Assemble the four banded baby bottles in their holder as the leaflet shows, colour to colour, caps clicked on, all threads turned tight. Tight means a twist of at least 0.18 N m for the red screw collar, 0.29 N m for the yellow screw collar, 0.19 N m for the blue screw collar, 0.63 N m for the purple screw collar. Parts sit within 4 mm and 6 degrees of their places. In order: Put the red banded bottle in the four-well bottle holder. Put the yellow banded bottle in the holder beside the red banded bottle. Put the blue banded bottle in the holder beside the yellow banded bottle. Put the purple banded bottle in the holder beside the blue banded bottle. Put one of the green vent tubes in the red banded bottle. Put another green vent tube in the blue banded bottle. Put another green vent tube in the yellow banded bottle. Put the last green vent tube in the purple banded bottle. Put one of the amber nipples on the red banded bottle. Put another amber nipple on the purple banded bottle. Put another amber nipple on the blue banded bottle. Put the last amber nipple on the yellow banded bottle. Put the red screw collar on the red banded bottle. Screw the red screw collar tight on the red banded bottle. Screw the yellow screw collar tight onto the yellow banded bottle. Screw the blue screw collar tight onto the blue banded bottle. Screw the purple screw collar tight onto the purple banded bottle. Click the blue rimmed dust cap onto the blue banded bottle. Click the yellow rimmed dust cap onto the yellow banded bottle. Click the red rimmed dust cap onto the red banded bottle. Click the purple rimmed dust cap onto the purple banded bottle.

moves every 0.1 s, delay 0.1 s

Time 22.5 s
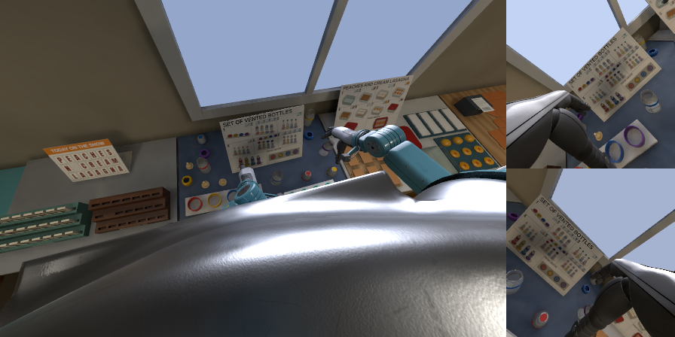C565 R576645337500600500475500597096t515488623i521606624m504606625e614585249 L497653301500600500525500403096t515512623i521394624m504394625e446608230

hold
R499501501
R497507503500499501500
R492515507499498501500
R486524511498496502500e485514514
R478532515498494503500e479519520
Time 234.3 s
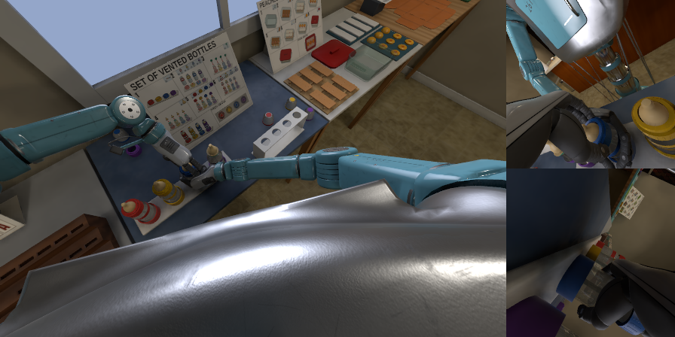C565 R439646314424528558439500420014t515527622i520561623m504551623e551595293 L446629308501600500415501552047t516486624i521425626m504425626e388556267

R500500499 L498500501500557501500e539496533
L499500501500557501500t498482497m501507498e539491530
L499500502500557501500
L499500502500546501500e527492517
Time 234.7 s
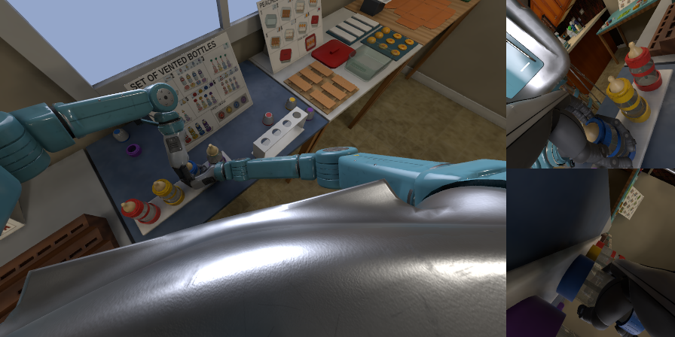C565 R439646314423528558440500420014t515527622i520561623m504551623e551595293 L446629308501600500480500598047t515486624i521425626m504424626e403555281

L499500501500525501500
hold
hold
hold
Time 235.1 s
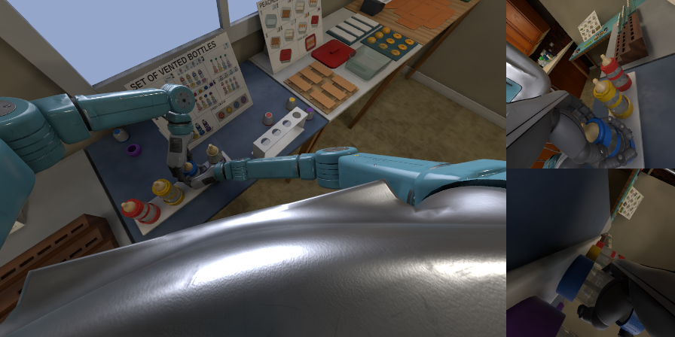C565 R439646313423528558440500420014t515527622i520561623m504551623e551595293 L446629308500600499512501599047t514486624i521425626m504424626e410553285

L501500501500503500500t500490499i500507499m500504499
L500500501500504500500t500499500i500501500m500501500
L500500500500501500500t500501500i500499500m500499500
L500500500501497501500t500502500i500499500m500499500
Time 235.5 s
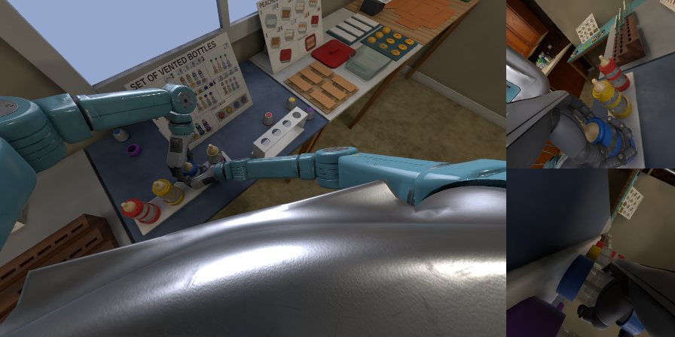C565 R439646314423528558440500420014t516527622i520561623m504551623e551595293 L446629308500600499515501599049t514487624i522424626m504423626e411553285

L500500500501495500500t500502500i500498500m500498500
L500500500500493500500t500503500i500498500m500498500
Rt500520495m500498500 L500500500500490500500t500505500i500492500m500493500
L500500500500484500500t500502500m500493499
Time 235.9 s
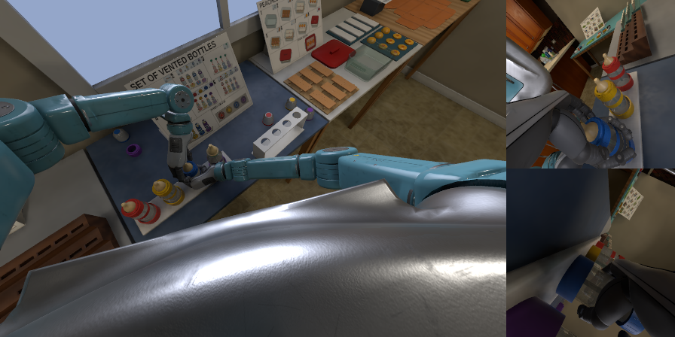C565 R439646313423528558440500420014t515527622i520561623m504551623e551595293 L446629308500600500506500600055t514490624i522421626m504420626e410553285

L500500499500469500500i499496499m500496499
L500501499500455500500t501499500e474503484
Ri500488497m501496498 L501500499500448500500m500501500
L501500500500447500500
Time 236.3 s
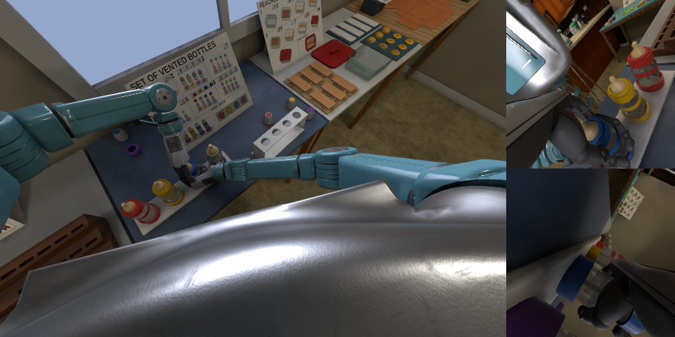C565 R439646313423528558440500420015t514527622i520561623m504552624e551595293 L446629308500600500457500590061t515491624i521416625m504415625e403554280

L501500500500446500500e463500469
L501500500500446500500
L501500500500446499500
L501500500500448499500e471493467
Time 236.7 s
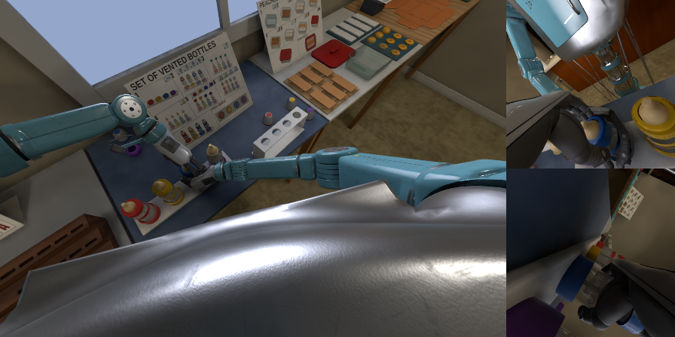C565 R439646313423528558440500420014t514527622i521561623m505551623e551595293 L446629308499600499406499533060t515491624i521416625m504415625e389555268

L500500500501454500500
L500500500501460500500
Rt503521495i499489497 L501500500500463500500
L502500499499465499500e492503484
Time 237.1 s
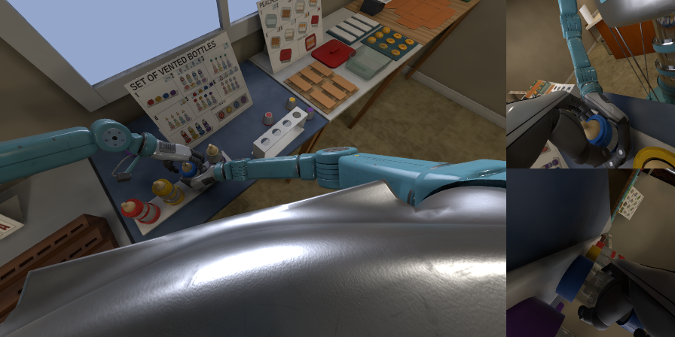C565 R439646313423528558440500420014t514527622i521561623m505551623e551595293 L446629308499600500405499469060t515491624i521416625m504415625e379551257

L503499499500466499500e494518478
L501500500500465500500e498532474
L499500502500459501500e504541473
L499501502500452501500
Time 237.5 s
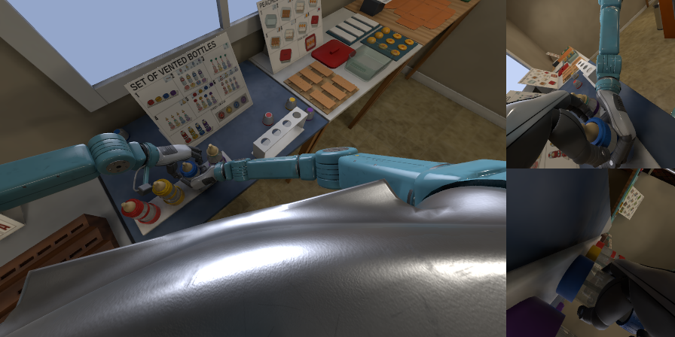C565 R439646313423528558440500420015t515526622i521561623m505551623e551595293 L447629308500600499432499427060t515491624i521416625m504415625e376557249

L499500503501447501500
L499499503502446501500
L499499502501446501500
L500500501501447500500e536535517
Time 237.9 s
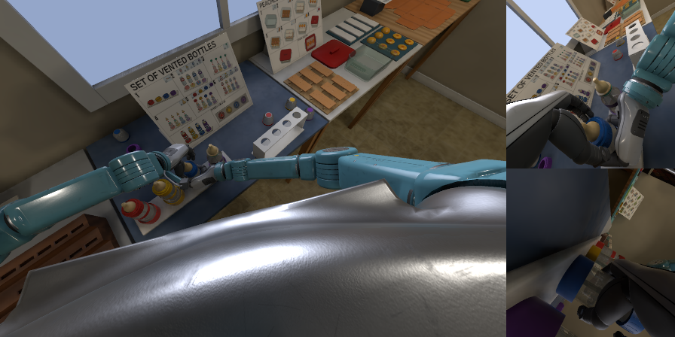C565 R439646313423528558440500420015t515526622i521561623m505551623e551595293 L446629309500600499501499400060t515491624i521416625m504415625e383574244

L500501500501463501500
L500500500500484501500
L500500500
hold
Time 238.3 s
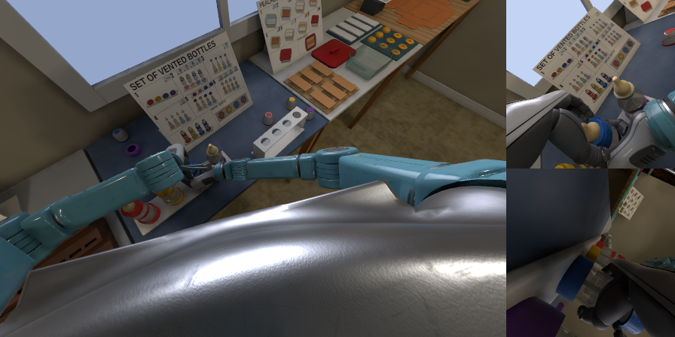C565 R439646313423528558440500420015t515526622i521561623m505551623e551595293 L446628309501600500543500410060t515491624i521416625m504415625e393583248

hold
hold
hold
L501501501
Rt504521494m499497499
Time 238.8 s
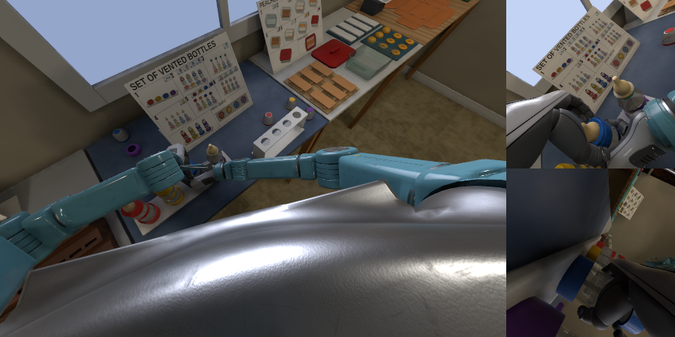C565 R439646313423528558440500420015t515526622i521561623m505551623e551595293 L446628309500600500542500409060t515491624i521416625m504415625e393583249

L500500501
hold
hold
Lt500496500i500505500m500504500
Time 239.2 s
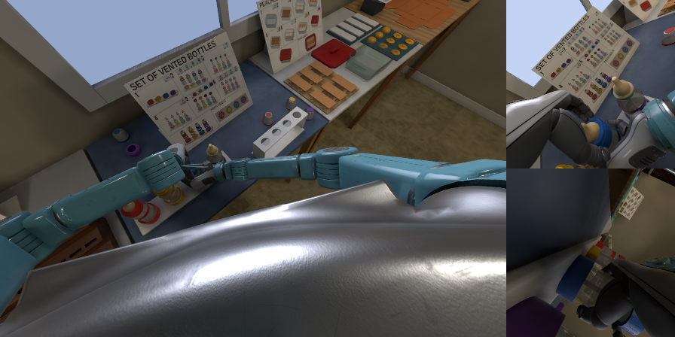C565 R439646313423528558440500420014t516527622i520561623m504551623e551595293 L447629309500600500542500409060t515491624i521416625m504415625e394584249

Lt500495500i500506500m500505500
Li500506500m500505500
Rt501521495m501498500 Lt500501500i500505500m500505500
Li500504500m500505500
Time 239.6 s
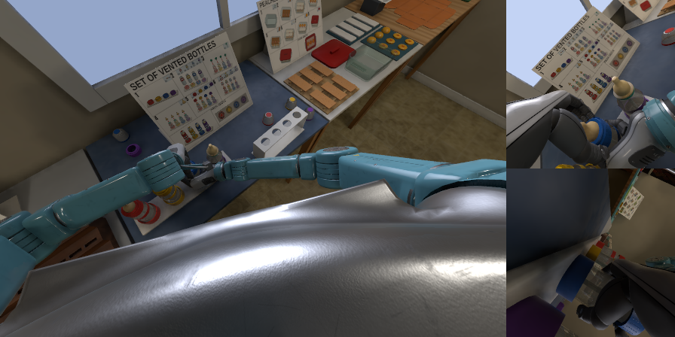C565 R439646313423528558440500420014t516527622i520561623m504551623e551595293 L447629309500600500542500409052t515488624i521422625m504420625e394584249

Li500504500m500505500
Li500504500m500505500
Rm500496498 Li500499500m500505500
Lt500495500i500501500m499500500
Lt501484499i500507499m500502499
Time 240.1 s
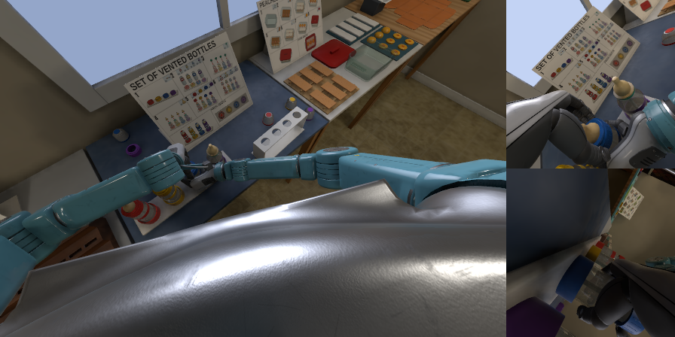C565 R439646313423528558440500420015t515526623i521561623m505552624e551595293 L447628309500600500542500409051t515491624i521425625m504426625e393583249

Lt501474496i500514497m500506498
Lt502472495i500517496m500509497
L500500500500507500500t502472494i499519496m500512497
L501500500500526500500
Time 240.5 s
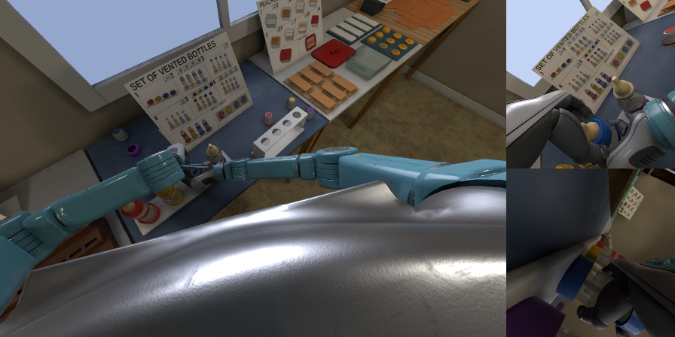C565 R439646313423528558440500420015t515526623i521561623m504551623e551595293 L447629309500600500542500409047t515487624i521425625m504425625e393584249

L501500499500543500500
L500500498500550500500t501472494e467465487
L500501499499552499500
L500501499499552499500
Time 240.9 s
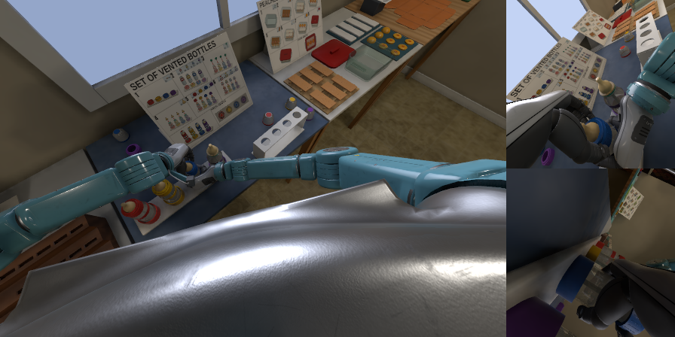C565 R439646313423528558440500420015t515526623i521561623m504551623e551595293 L447629309499600500491500400046t516487624i521426625m503426625e383574245

L500501498499549499500
L499500499500544499500e492467516
L498500500500540499500t499472495
L498501500499538500500
